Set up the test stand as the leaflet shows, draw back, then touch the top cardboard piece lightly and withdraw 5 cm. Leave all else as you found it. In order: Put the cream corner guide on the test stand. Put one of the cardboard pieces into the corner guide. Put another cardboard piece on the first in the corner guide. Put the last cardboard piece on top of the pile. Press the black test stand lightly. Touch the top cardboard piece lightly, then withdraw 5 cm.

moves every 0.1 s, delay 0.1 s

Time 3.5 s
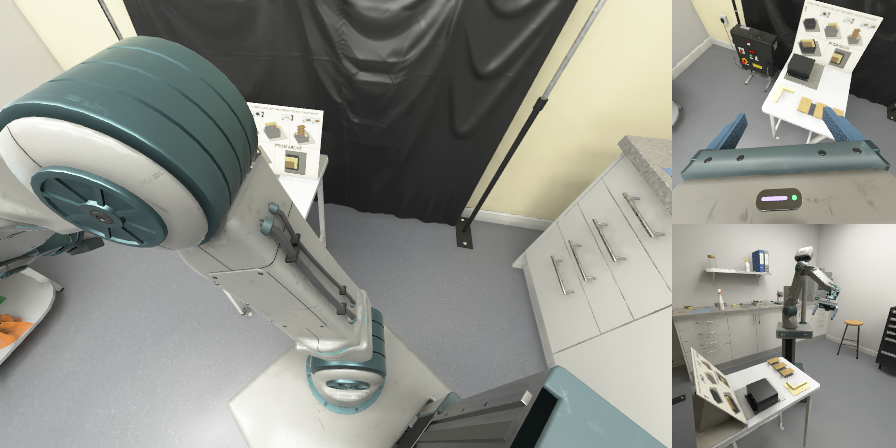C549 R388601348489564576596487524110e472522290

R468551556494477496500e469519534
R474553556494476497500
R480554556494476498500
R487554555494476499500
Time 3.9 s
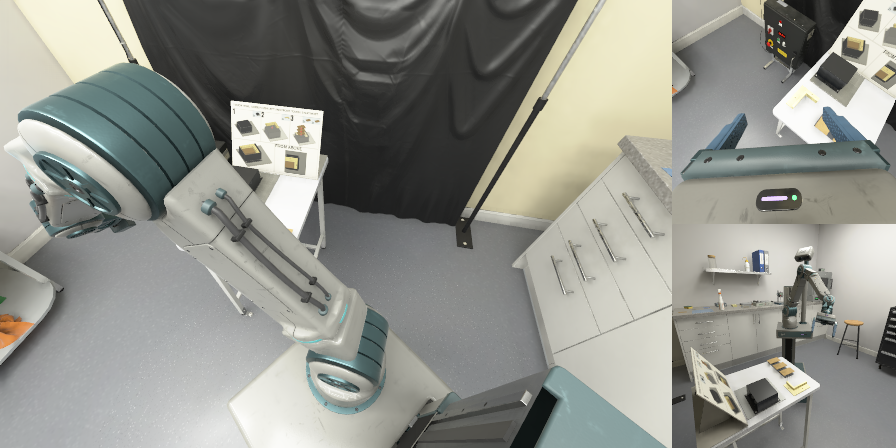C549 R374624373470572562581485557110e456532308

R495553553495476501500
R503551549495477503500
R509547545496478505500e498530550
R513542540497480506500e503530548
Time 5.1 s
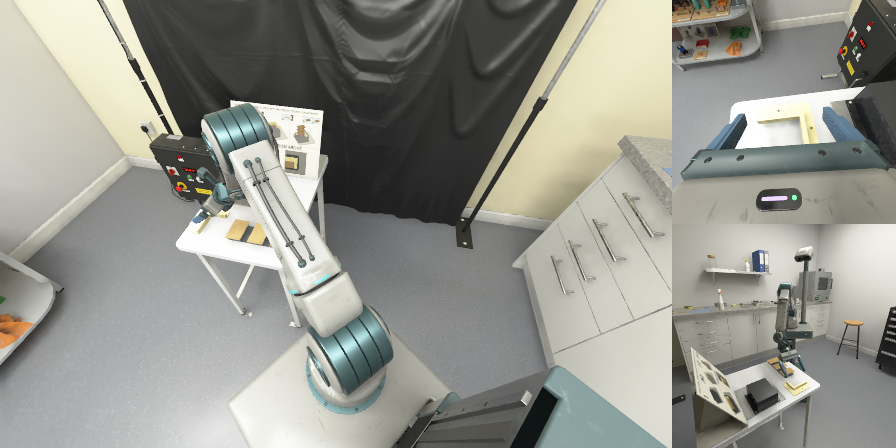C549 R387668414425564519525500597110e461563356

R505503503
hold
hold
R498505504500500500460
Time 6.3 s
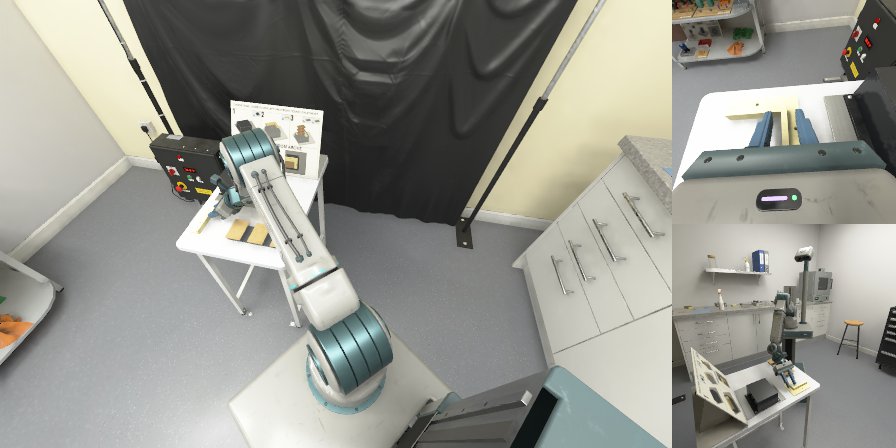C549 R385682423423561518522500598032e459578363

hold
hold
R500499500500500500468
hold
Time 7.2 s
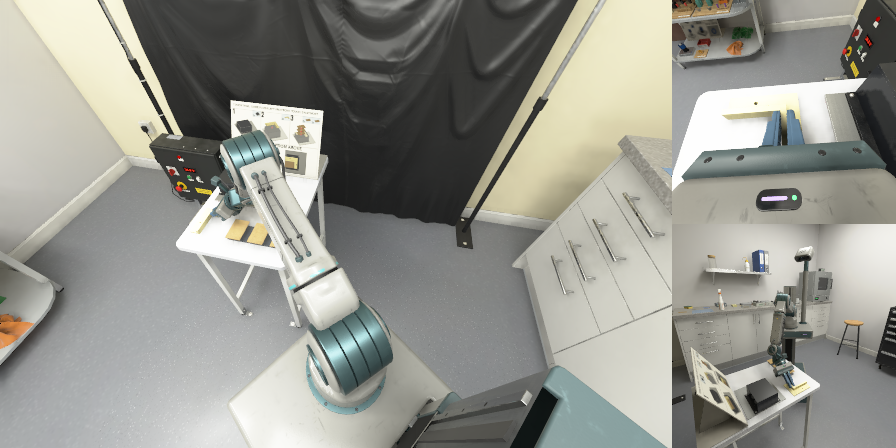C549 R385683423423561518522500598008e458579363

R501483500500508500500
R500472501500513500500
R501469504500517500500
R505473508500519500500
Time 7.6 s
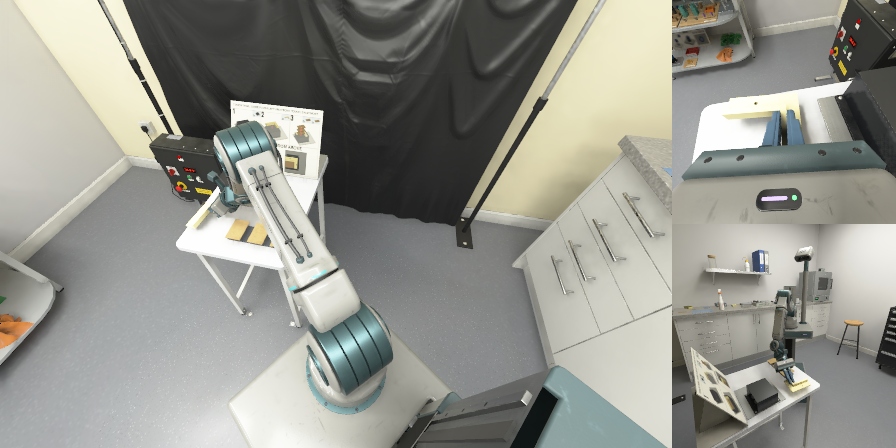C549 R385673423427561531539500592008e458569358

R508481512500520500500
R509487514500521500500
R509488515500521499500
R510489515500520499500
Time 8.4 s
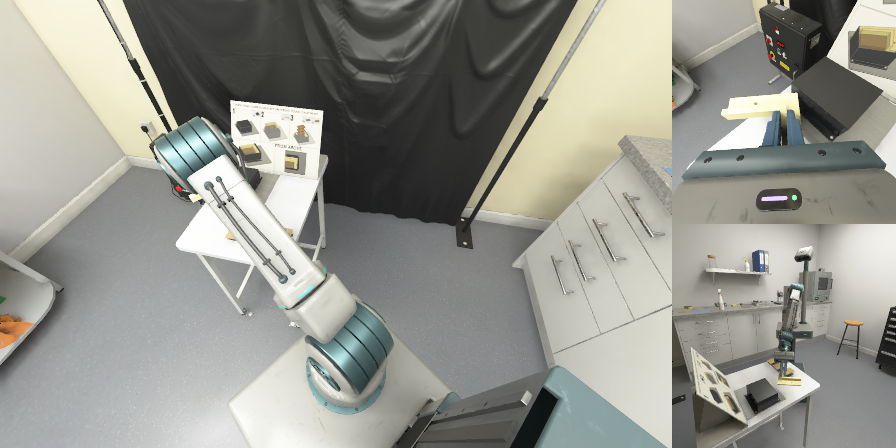C549 R393662435456562565583500556008e443562341

R512493517500521499500
R511497517500521500500
R512499518501521500500
R512500518501520500500
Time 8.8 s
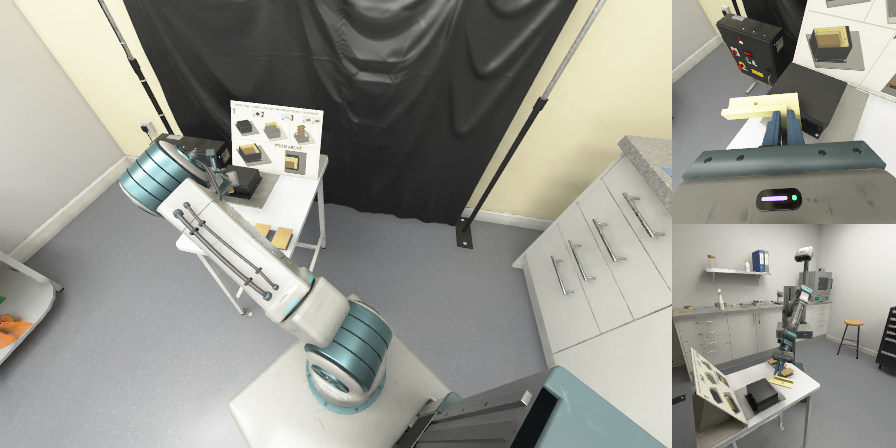C549 R398660442477562575595500530008e432569332

R512500518501520499500
R513500518501520499500
R512500517501521500500
R513499517501521500500
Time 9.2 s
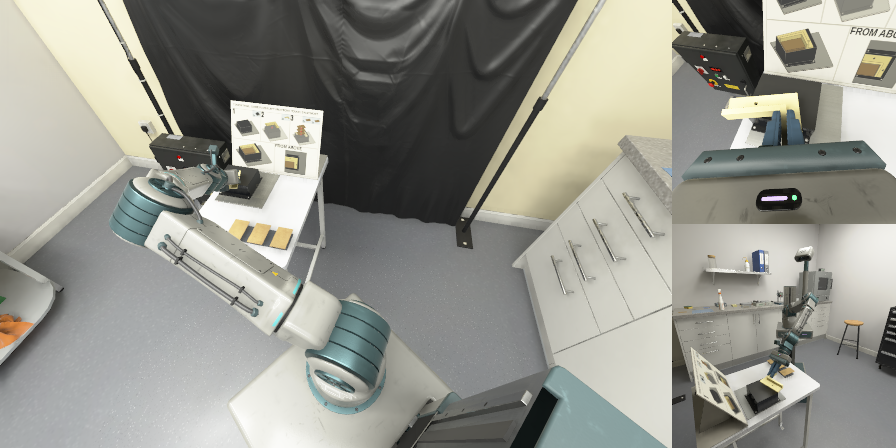C549 R403660448496562579600500505008e426579328

R512500516500519500500
R510500513500515500500e495530506
R507500509501511500500e497523505
R503500503501506499500
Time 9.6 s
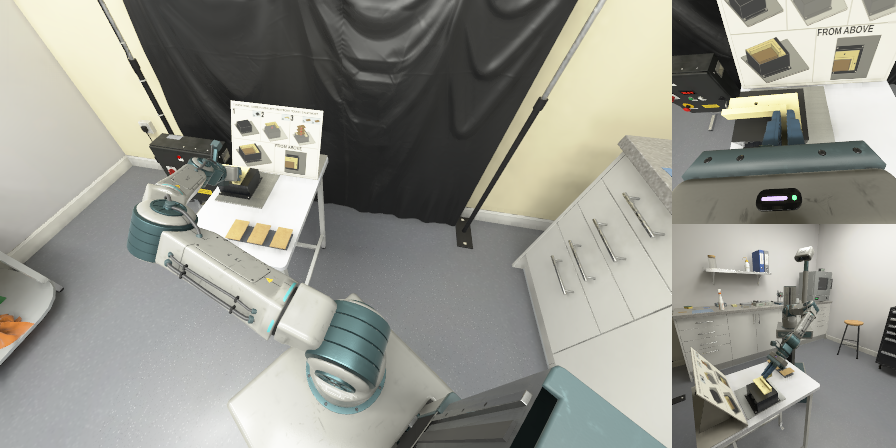C549 R407661454516562577598500479008e422595330

hold
R501499500500500500500
hold
R500500501
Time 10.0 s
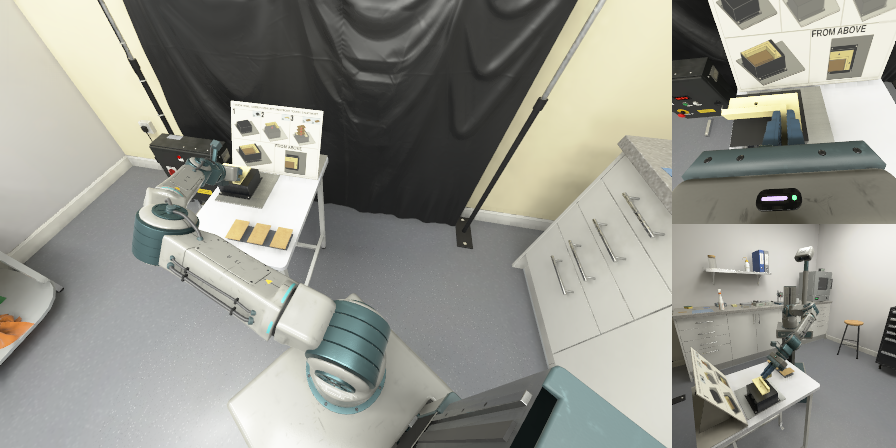C549 R407661454518561577597500477008e422595330

R500502503
R501505506
R501509509500499501500
R500511511
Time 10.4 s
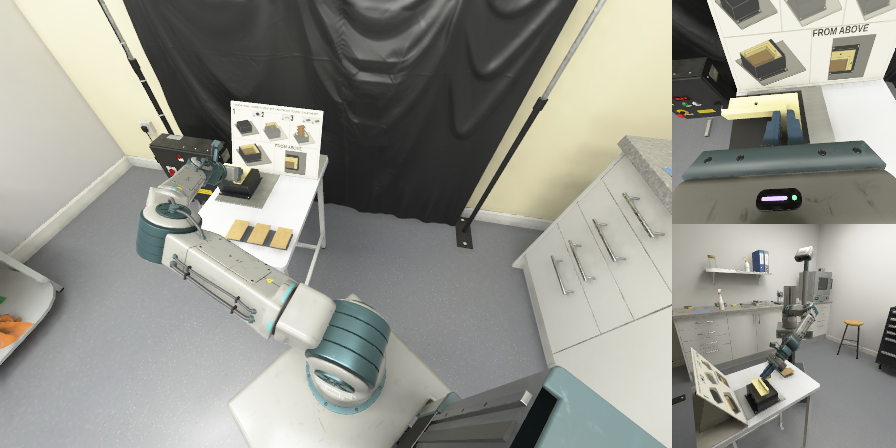C549 R407662456518562577597500477008e422596332

R501511510499499501500
R500509506499499501500
R500505502500499501500
R500503500500500500520
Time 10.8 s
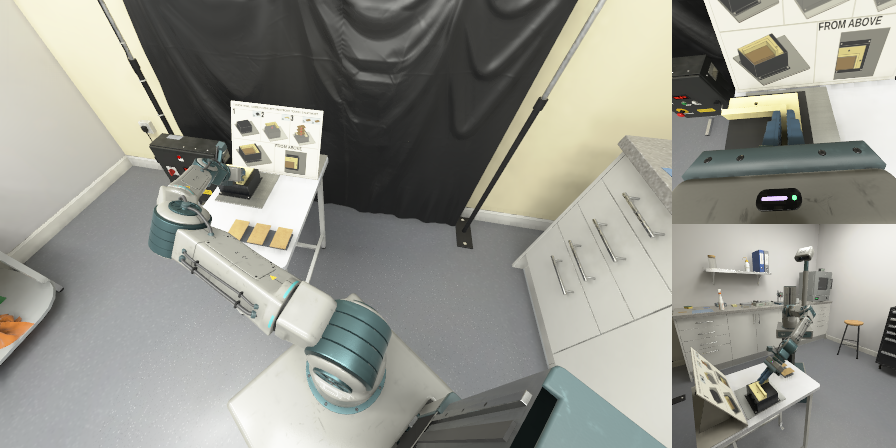C549 R407667459516563576598501479008e424600336

R500501500500500500500
hold
R500500500
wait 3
R500495498
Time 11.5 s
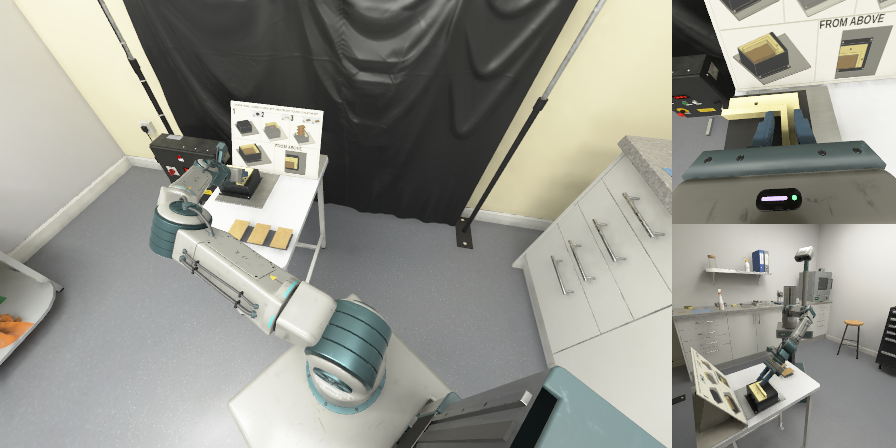C549 R407667459516563576598501479028e425600336

R500489494
R500484485
R500484475501500500540
R502489463502500499540
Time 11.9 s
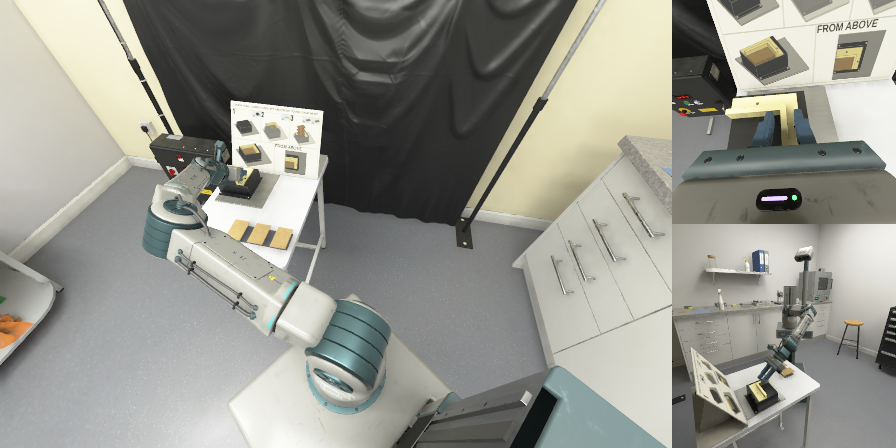C549 R407662455516562577598501479028e422593330

R503495455503500498536
R504499450504500498500
R504501449504500498500
R504506450503500499500e486505446
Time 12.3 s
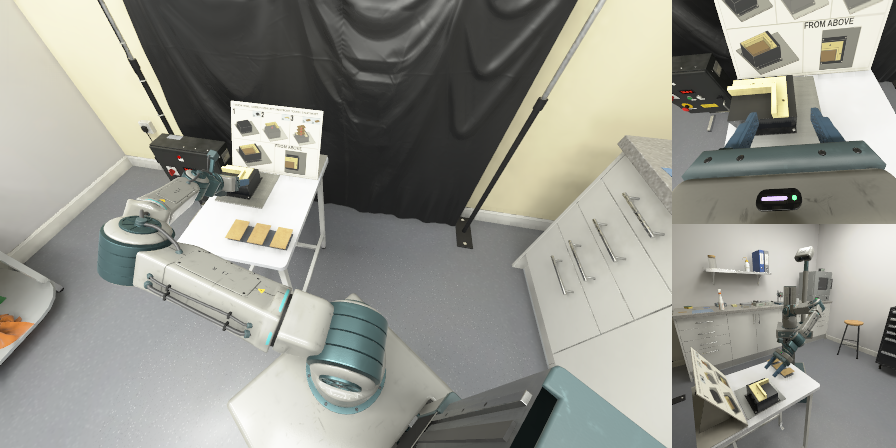C549 R409660437516558580598500480075e415589309

R505511452502500499500
R505516452
R505518452
R504519452
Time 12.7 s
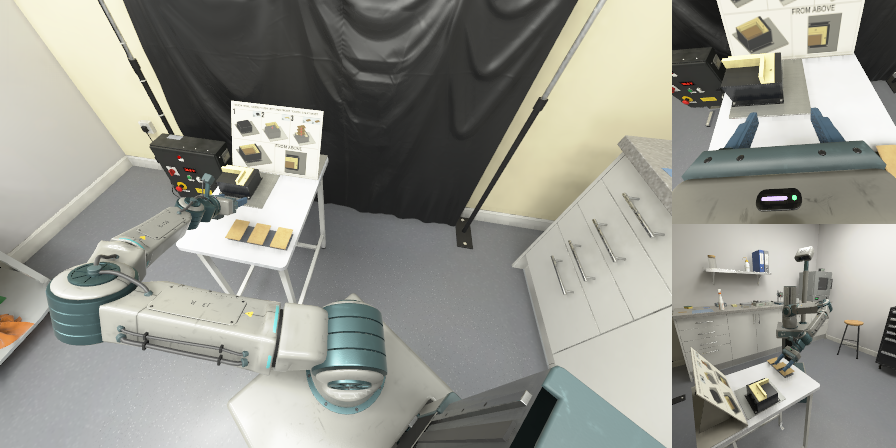C549 R410664419517556581598500480075e412592294

R504518455
R503514464
R502510476
R501505488
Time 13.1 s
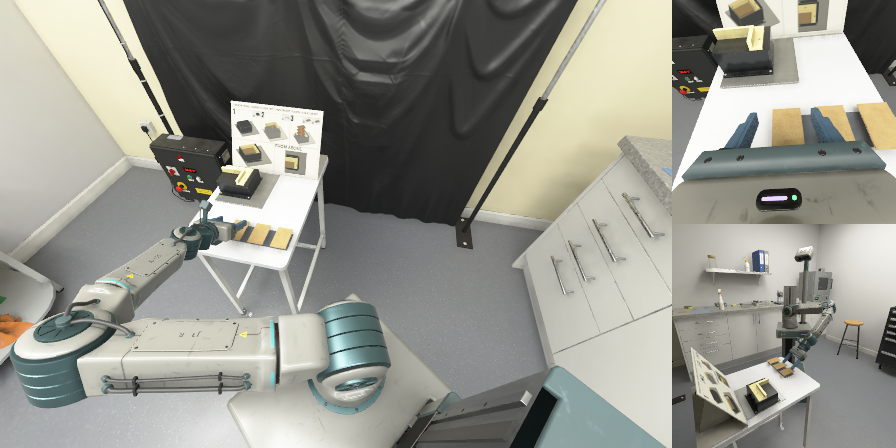C549 R412672400517556581598500480075e412595276

R501502496
hold
hold
R500505505500500500492
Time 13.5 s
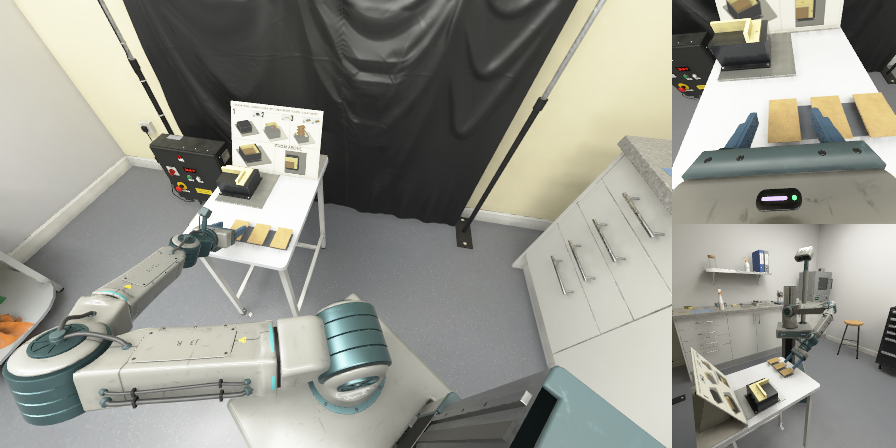C549 R412673398517556581598500480075e412596275

R501510510
R501516513500501500500
R501518512
R501514508
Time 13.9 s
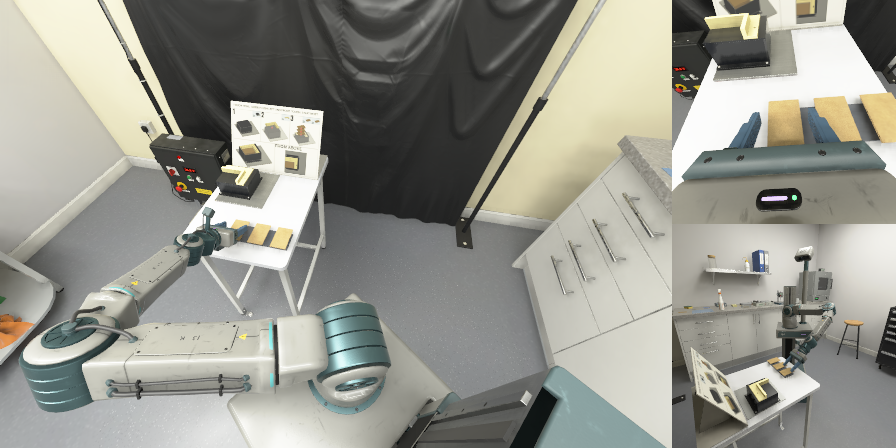C549 R412677402518556581598500479067e411599278

R500508503
R500503500
hold
hold
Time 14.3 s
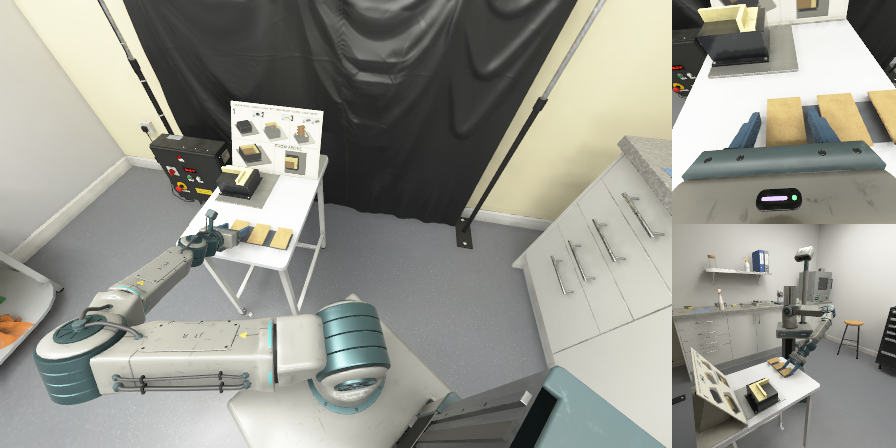C549 R412681403518556581598500479067e411603280

R500500500500500500484
hold
hold
hold
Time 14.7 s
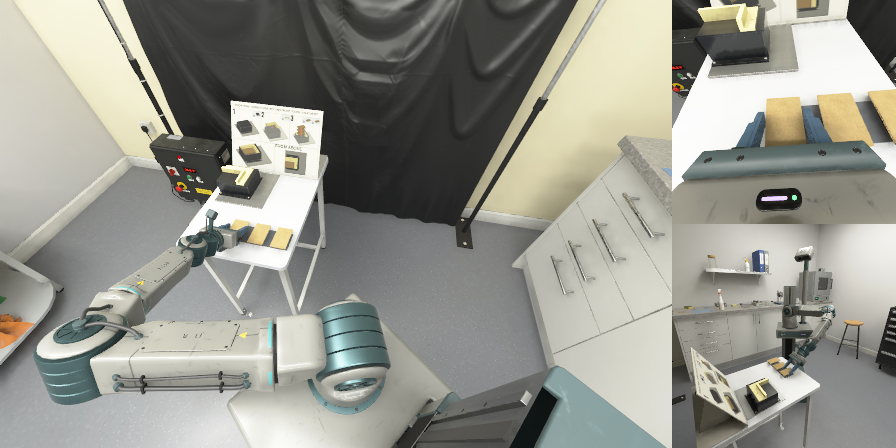C549 R412681403518556581598500479054e410603280

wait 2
R500491501500497500500
R499483503500493500500
R497478508500487500500
R494478514500483500500
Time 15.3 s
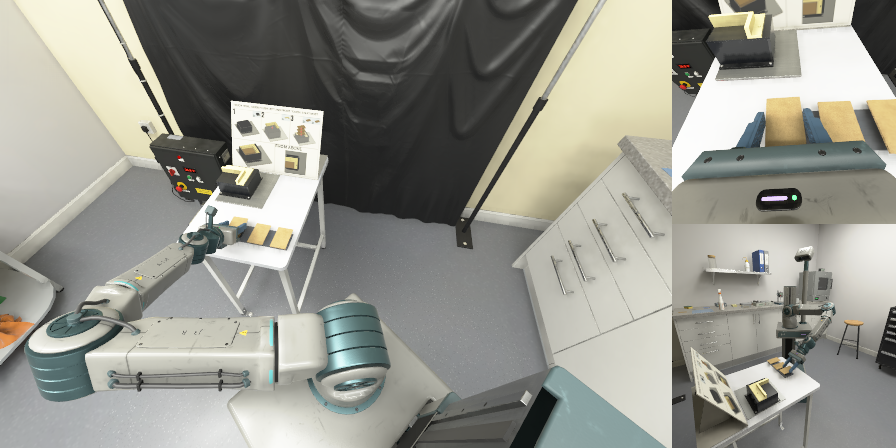C549 R412675405510556582599500488054e411595282

R492481519500481500500
R490484521499480500500
R490487522499480500500e515463543
R490487522500480501500e518465545
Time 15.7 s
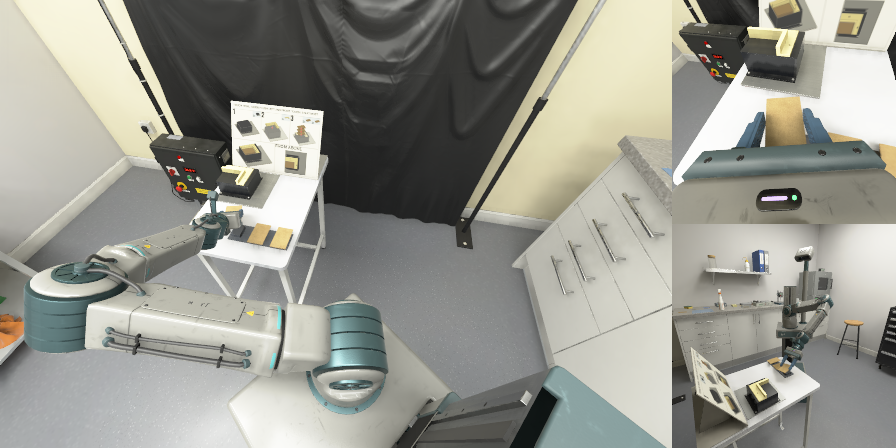C549 R408668413487556582599499516054e416580296

R490487522500480501500e520470545
R490487521500480501500
R491488521499480500500
R491490520499479500500
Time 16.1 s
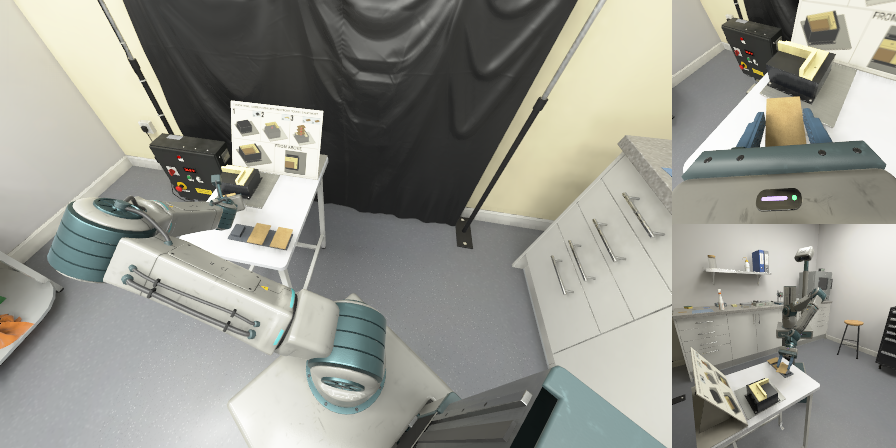C549 R404663422465556575590499543054e424569314

R491494520500480501500
R491498519500480501500
R491500518499480500500
R493500518499480500500
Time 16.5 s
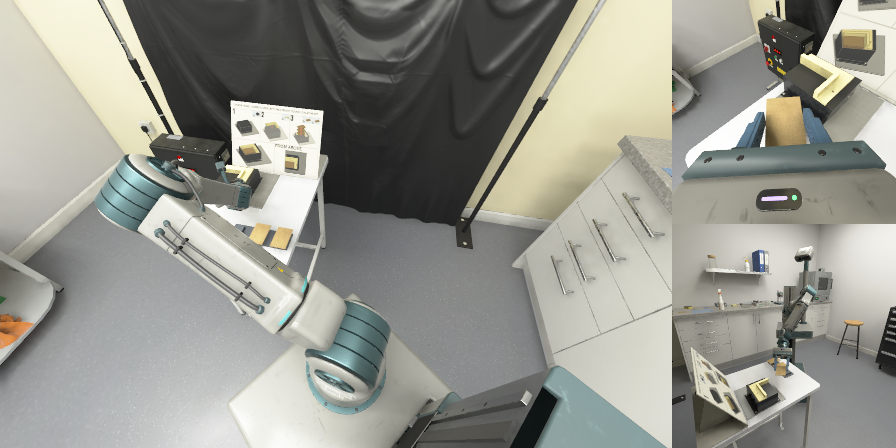C549 R400661430445556562575499567054e433566330

R493500518500480500500
R492501517500480500500
R493501517500480501500
R494501516499481501500
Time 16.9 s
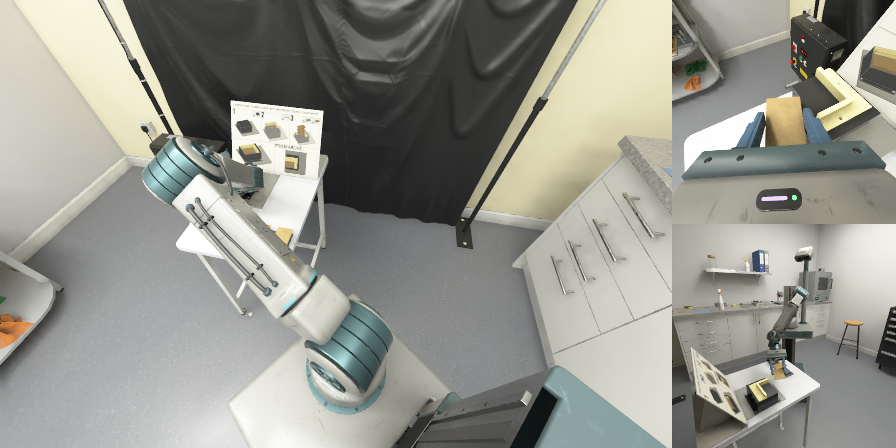C549 R397661437430556544553499585054e440571344

R496501514499485500500
R497500509500489500500
R498499504
hold
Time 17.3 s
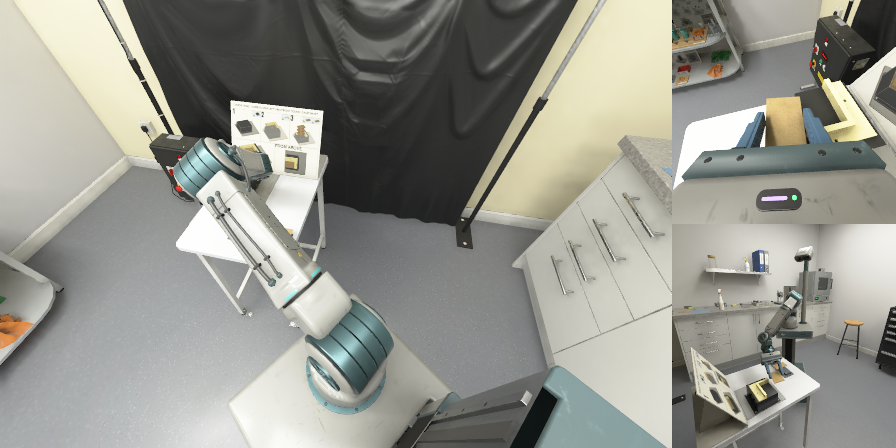C549 R396661441424556532538500592054e444576351

R500500500
R500501500500500500500
R499501501500499500500
R495500504500496500500
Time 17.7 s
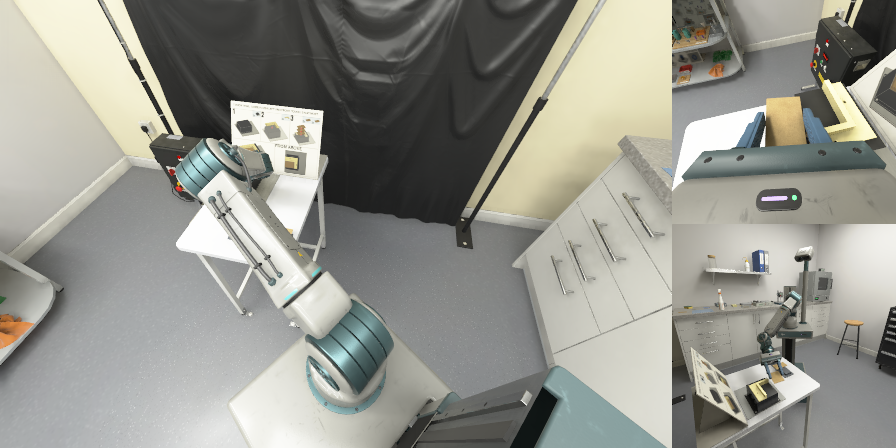C549 R396661441423556531538500593054e444577351

R490500508500493500500
R485501515500489500500
R484504519500487500500
R492509519500490500500
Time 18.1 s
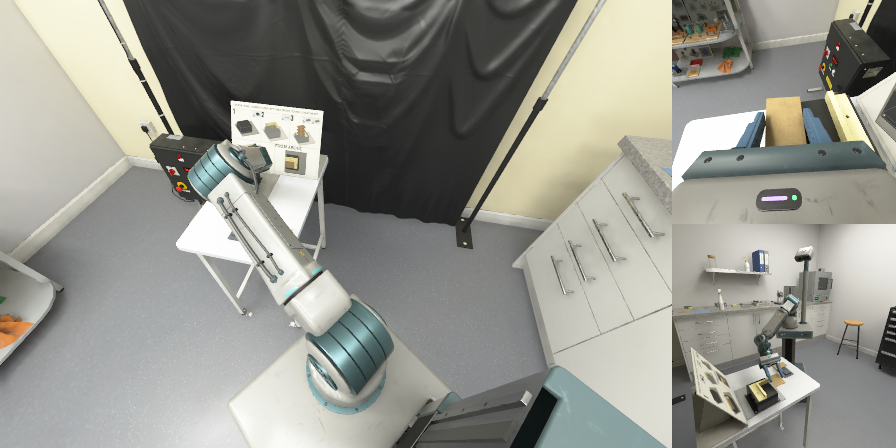C549 R390662446420557520524500597054e447586358

R501512516
R505512513500499501500
R505510510
R504508506
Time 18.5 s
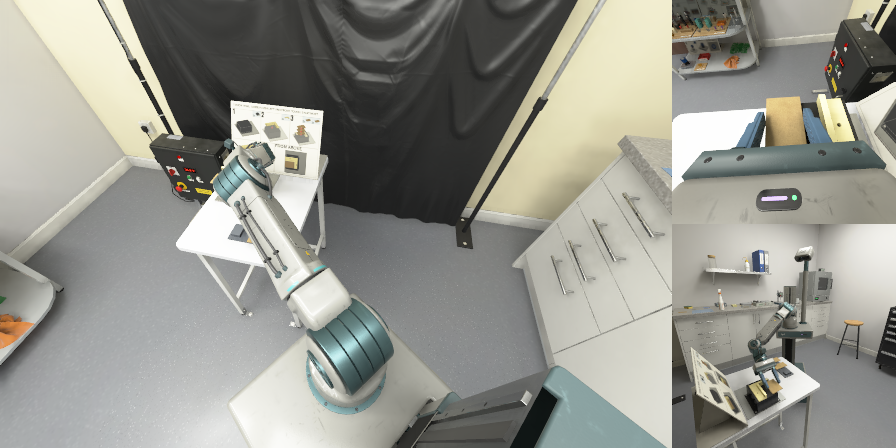C549 R391667452419556516520500598054e451596364

R503503503501500500505
hold
hold
R500500500
hold
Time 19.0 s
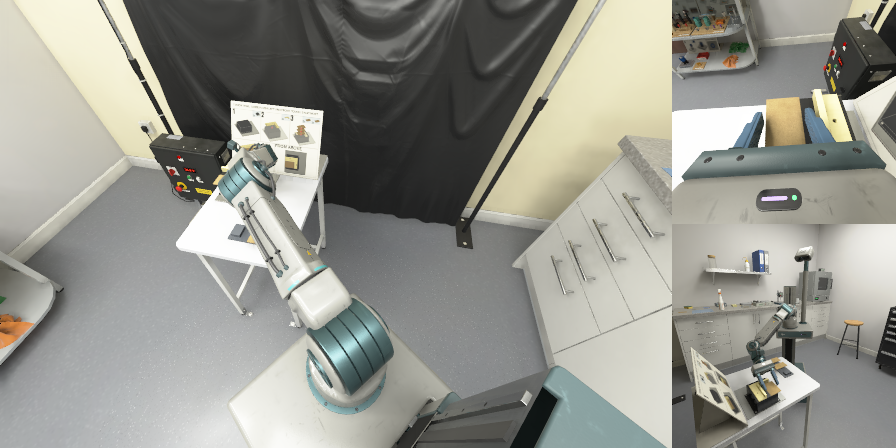C549 R392668453419556517520499598059e452597364

hold
R501494499
R504487498500501500500
R507481495500503500500
R510481490500507500500
R513486482500512500500
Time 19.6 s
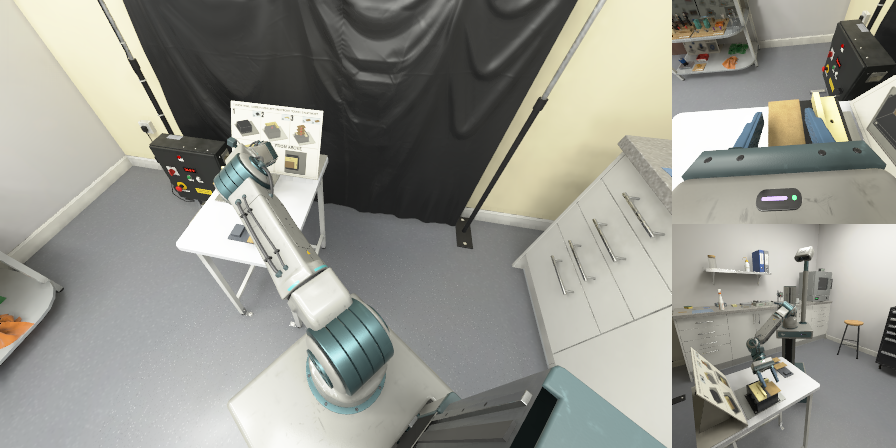C549 R393664452419556518522499598059e451591363

R515493476499516500517
R516499474499518499500
R515500474499519498500
R515500473499519498500
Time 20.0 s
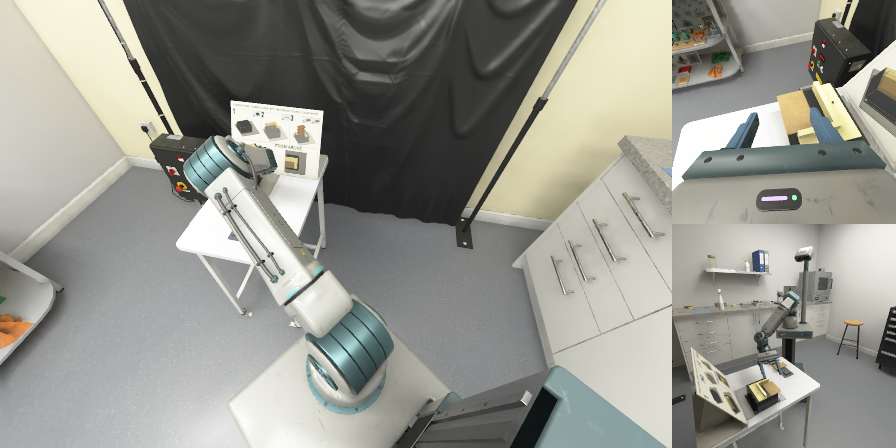C549 R400660442426556537545500589076e444572349

R516500473499519498500
R517500475499519498500
R516500475499519498500
R516502475499519499500
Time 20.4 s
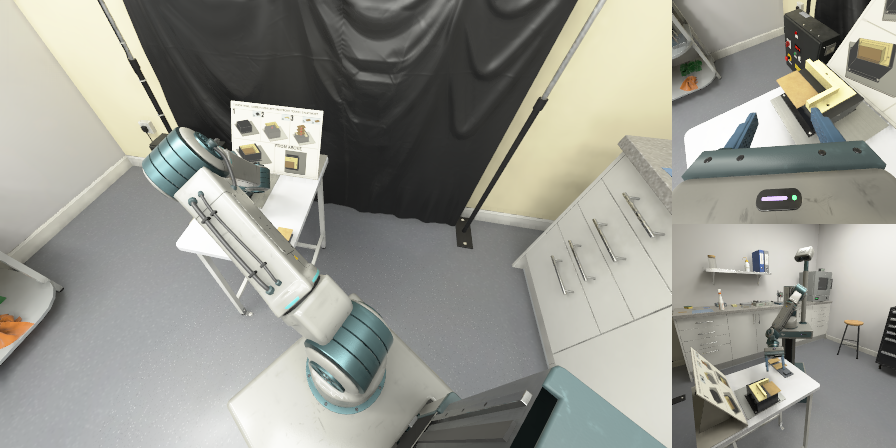C549 R407660431440558555567500574076e439562335

R516505474499519499500
R517507475500520499500
R516509474500520499500
R516511474500519500500
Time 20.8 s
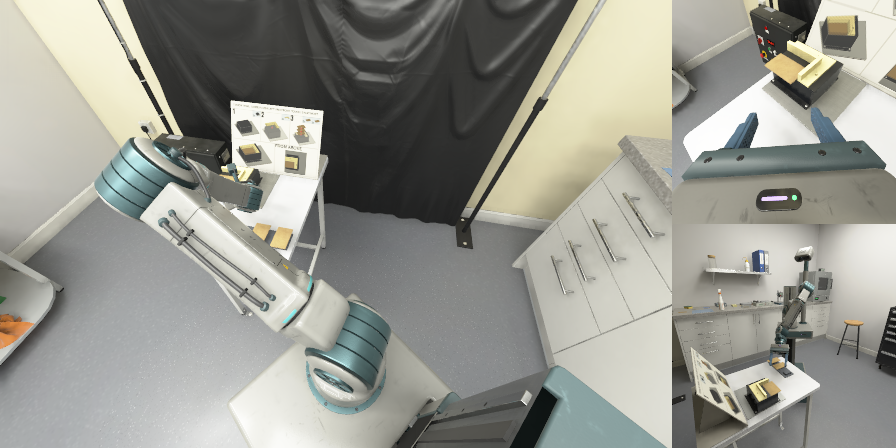C549 R414662421458560568585500553076e431561321

R517511475500519500500
R517511475501520499500
R516510474501520499500
R516510473500520500500
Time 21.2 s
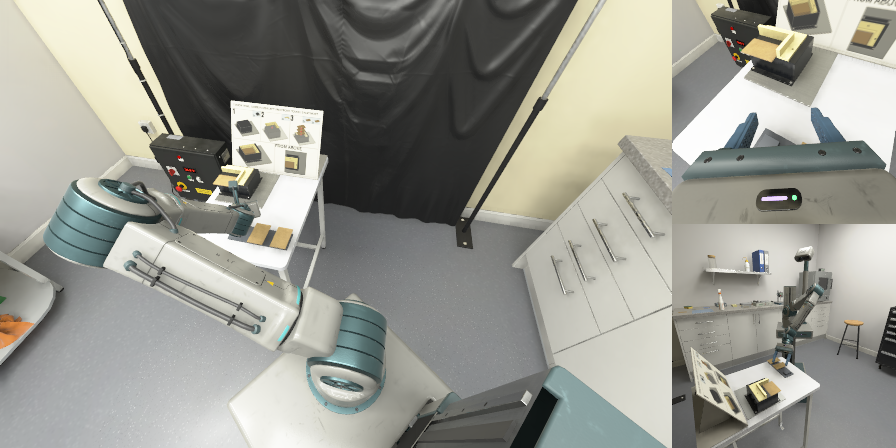C549 R420666411475560576595500531076e424565308

R518510474500520500500
R517510474500519500500
R516510474501518499500
R513508479501515499500
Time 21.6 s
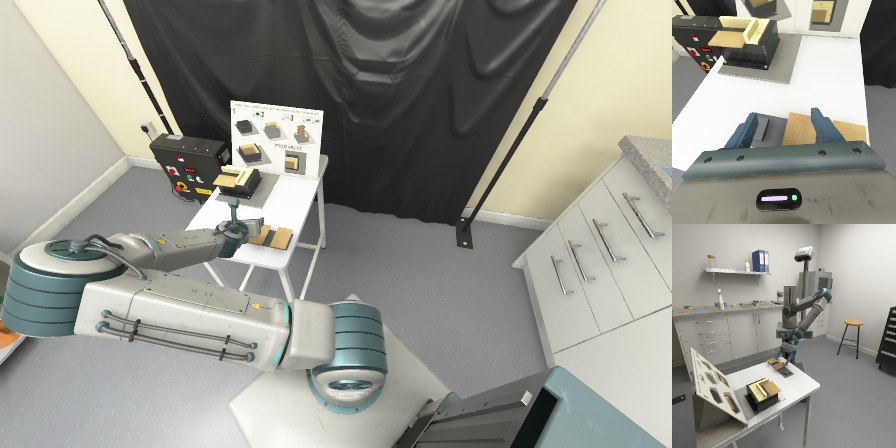C549 R428671399499560580600500500076e416576286

R509506485500511500500
R505503493500506500500
R502501498
hold
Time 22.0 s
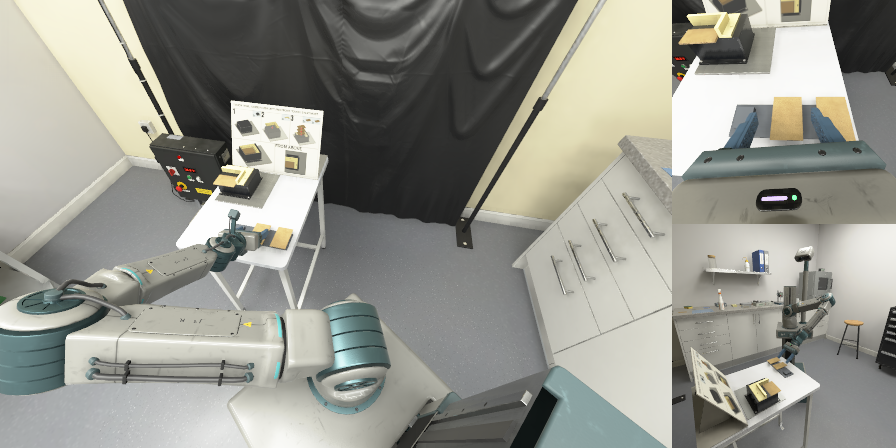C549 R431673393510559580599500487076e415581280

hold
R502505505500502500492
R503511510500505500500
R504516514500506500500
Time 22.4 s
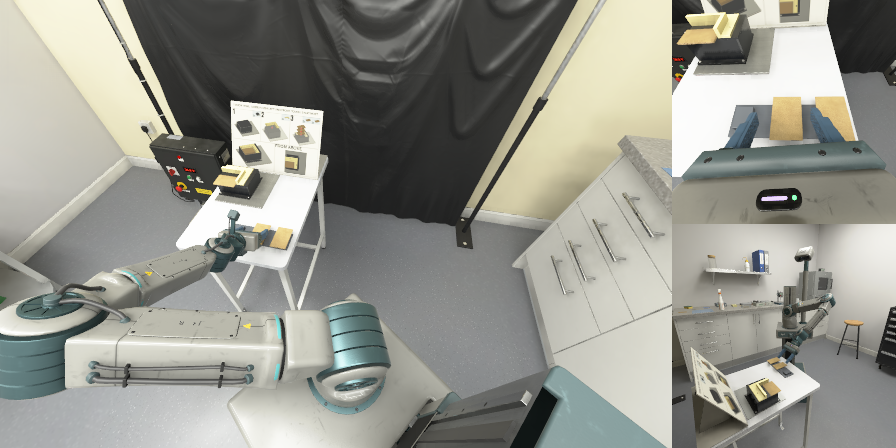C549 R431674395512559580599500485068e414585281

R503517513500506500500
R503513508
R501508503
hold
